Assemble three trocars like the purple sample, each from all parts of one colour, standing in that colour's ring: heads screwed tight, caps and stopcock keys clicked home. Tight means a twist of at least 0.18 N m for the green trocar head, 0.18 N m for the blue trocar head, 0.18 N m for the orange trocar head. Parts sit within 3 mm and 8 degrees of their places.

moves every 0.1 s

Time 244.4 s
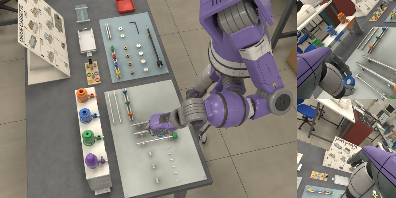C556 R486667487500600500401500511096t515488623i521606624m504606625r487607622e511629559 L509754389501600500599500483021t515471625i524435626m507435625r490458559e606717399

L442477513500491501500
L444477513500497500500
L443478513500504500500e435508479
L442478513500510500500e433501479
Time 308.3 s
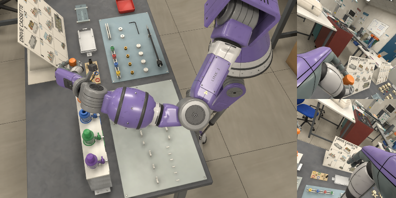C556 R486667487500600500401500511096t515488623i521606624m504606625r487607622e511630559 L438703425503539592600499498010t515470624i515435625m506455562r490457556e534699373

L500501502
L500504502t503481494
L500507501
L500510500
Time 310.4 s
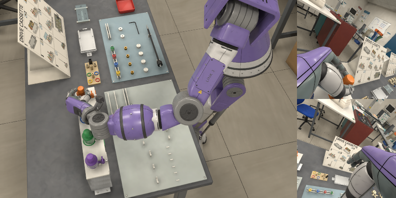C556 R486667487500600500401500511096t515488623i521606624m504606625r487607622e511630559 L438743426503538592600499498010t515470624i515435625m506455562r490457556e533713388

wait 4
Lt501490498i501509498
Lt499500500i500501500
Lt500501500i500499500
Lt500501500i500499500
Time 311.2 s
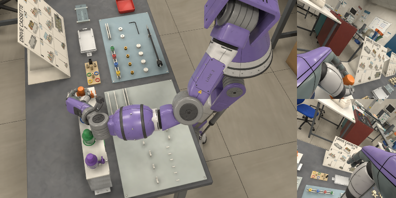C556 R486667487500600500401500511096t515488623i521606624m504606625r487607622e511630559 L438743425503539592600499498013t516472624i515433625m506455562r490457556e533713388

Lt500502500i500498500
Lt500503500i500498500
Lt500504500i500496500
Lt500504500i500498500m500501503r500501502
Lt500503500m500501506r500501505
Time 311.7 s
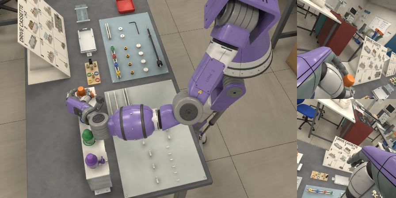C556 R486667487500600500401500511096t515488623i521606624m504606625r487607622e511630559 L438743425503539592600499498019t515476624i515429625m506455563r490457556e533713388

Lr500501505
L503494499m500500506r500501505e505496492
L511482497m500500506r500501505
L525477494496503503500m500500502r500502504
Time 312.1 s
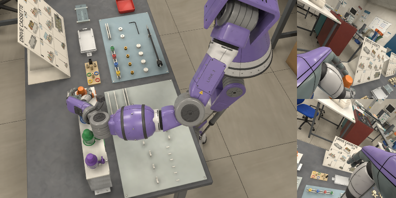C556 R486667487500600500401500511096t515488623i521606624m504606625r487607622e511630559 L439740425503539592600499498020t515477624i515429625m506456571r490459563e535712385

L541482492489507509500m500500502
L550490491480513516500m500500502
L548496493474519522500r500500501
L545500495471524525500
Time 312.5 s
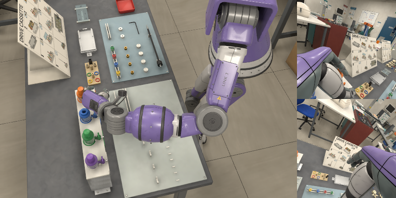C556 R486667487500600500401500511096t515488623i521606624m504606625r487607622e511630559 L457736421506562578597516480020t515477624i515429625m507456574r490460566e551707373

L544504497471527525500
L545508497472530524500
L548512498473532523500
L551517498476532521500e526484487
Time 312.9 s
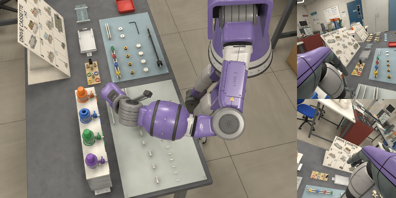C556 R486667487500600500401500511096t515488623i521606624m504606625r487607622e511630559 L473739419505587549576529442020t515477624i515429625m507456574r490460566e561701366

L558522498479532520500e532484489
L561525497485528518500e543493497
L563526495494521516500e556501507
L566528494501513518500e573510523
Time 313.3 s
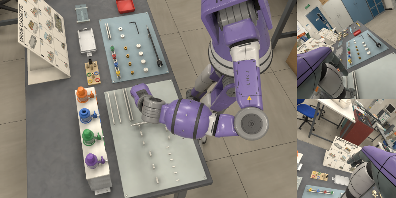C556 R486667487500600500401500511096t515488623i521606624m504606625r487607622e511630559 L496748418494597524537525411020t515477624i515429625m507456574r490460566e578698365

Re500500500 L567528493505504523500e589512542
L564534494506498525500
L556541497504495524500
L537544501501495517500
